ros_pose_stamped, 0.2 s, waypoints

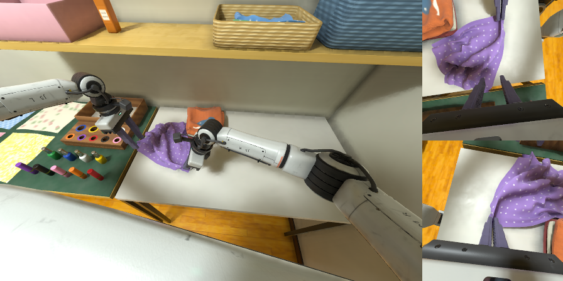R 397 192 815, -5 41 -91, 99 14 1, 5. L 423 411 888, 2 -14 -99, -99 -14 0, 44. Base. Head 14 52. Camera 143 18 1361, 60 15 -79, 24 -97 0
right_pose: {position: {x: 0.3968, y: 0.1916, z: 0.8153}, orientation: {x: -0.639, y: -0.740, z: -0.141, w: 0.155}}
right_gripper: {position: 0.0051}
left_pose: {position: {x: 0.4233, y: 0.4111, z: 0.8877}, orientation: {x: 0.753, y: -0.654, z: 0.051, w: 0.047}}
left_gripper: {position: 0.0440}
base: {forward: 0.0000, left: 0.0000, turn_left: 0.000}
head: {pan: 0.245, tilt: 0.906}

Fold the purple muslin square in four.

right_pose: {position: {x: 0.3807, y: 0.1736, z: 0.8151}, orientation: {x: -0.640, y: -0.740, z: -0.138, w: 0.157}}
right_gripper: {position: 0.0016}
left_pose: {position: {x: 0.4124, y: 0.3989, z: 0.8858}, orientation: {x: 0.753, y: -0.654, z: 0.051, w: 0.047}}
base: {forward: 0.0001, left: 0.0000, turn_left: 0.000}
